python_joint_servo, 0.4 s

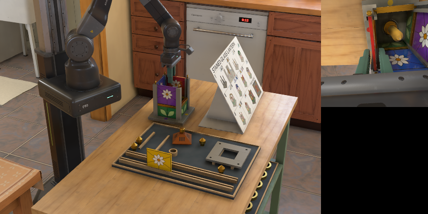R joints -56 35 108 0 37 31, 327 279 147, 0 0 -100, 42 -91 0, 17. Torso joints 487. Base. Camera 1669 -991 958, -66 59 -46, 67 74 -1
arm.servo_j([-0.976, 0.609, 1.890, 0.000, 0.645, 0.537])
arm.gripper.move(0.017)
torso.move(0.487)
base.move(0.000, 0.000, 0.000)

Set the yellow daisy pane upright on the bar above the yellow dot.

arm.servo_j([-0.956, 0.514, 1.866, 0.000, 0.766, 0.518])
arm.gripper.move(0.020)
